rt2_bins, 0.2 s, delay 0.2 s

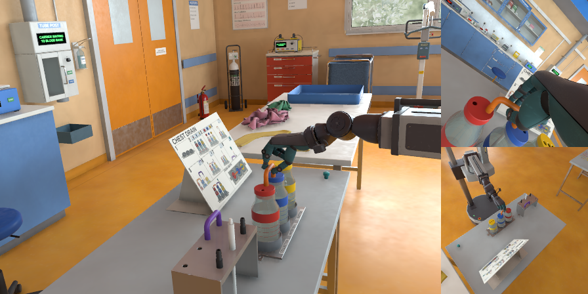R 723 19 982, 44 9 -89, 89 10 45, 13, tips 15 38 122, 21 65 123, 3 67 125, -9 32 78, -18 32 70. Base. Camera 228 927 1374, 57 -77 -30, -82 -58 -6

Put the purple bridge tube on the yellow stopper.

0 128 128 132 128 128 128 154 128 124 128 129 130 128 129 129 128 128 128 128 128 128 128 128 128 128
